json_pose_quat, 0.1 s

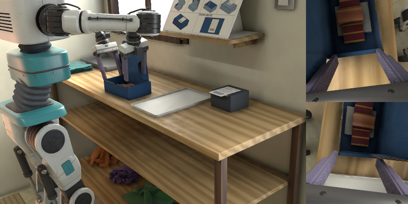R 439 -131 920, 15 25 -96, 99 -7 13, 90. L 466 96 874, -1 -36 -93, -100 3 0, 90. Base. Camera -541 -1432 1350, 60 73 -33, 75 -65 -6
{"right": {"position": [0.439, -0.131, 0.920], "rotation": [0.039, -0.718, -0.680, -0.140], "gripper": 0.090}, "left": {"position": [0.466, 0.096, 0.874], "rotation": [0.133, 0.684, -0.706, 0.129], "gripper": 0.090}, "base": [0.000, 0.000, 0.000]}

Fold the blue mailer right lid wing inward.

{"right": {"position": [0.448, -0.103, 0.916], "rotation": [0.023, -0.717, -0.678, -0.160]}, "left": {"position": [0.465, 0.097, 0.857], "rotation": [0.123, 0.687, -0.705, 0.122]}}
